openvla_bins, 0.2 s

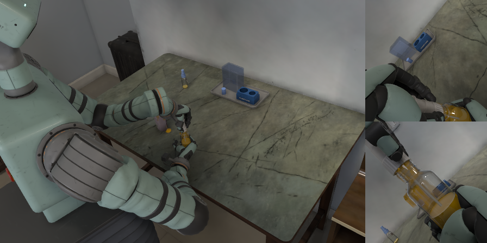R -4 51 1192, -37 -61 70, 92 -35 17, 0, tips -6 14 97, 17 29 65, 5 24 60. L 4 19 1101, 8 73 68, -56 60 -58, 14, tips 15 -26 104, 17 -51 104, 3 -53 106. Base. Camera 887, -14 -76 -64

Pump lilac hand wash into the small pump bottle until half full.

128 128 128 128 128 128 6 128 128 128 128 128 128 128 128 128 129 132 132 128 129 129 2 128 128 128 128 128 128 128 128 128 128 128 128
